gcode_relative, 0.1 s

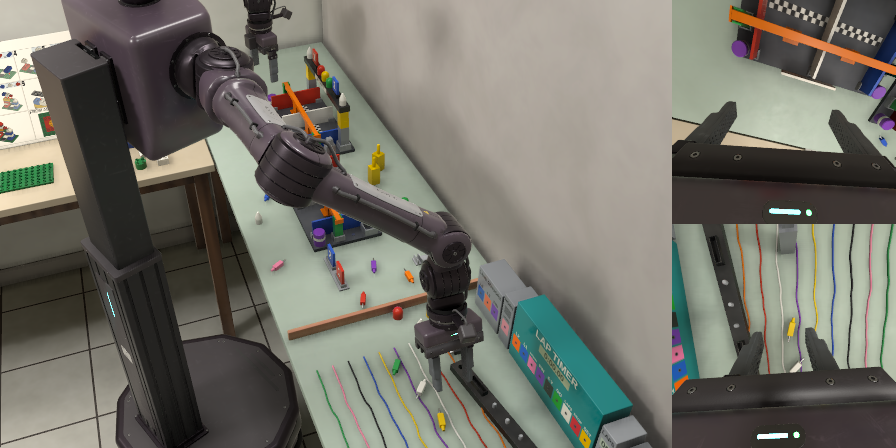R 161 -722 909, -11 -28 -95, -94 35 1, 49. L 548 345 974, 0 0 -100, -18 -98 0, 110. Base. Camera -514 -1220 1963, 49 59 -64, 75 -66 -3

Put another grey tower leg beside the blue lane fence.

T1 G91 G1 X-10.4 Y-21.5 Z0.2 A-0.7 B0.2 C0.0 S49.1
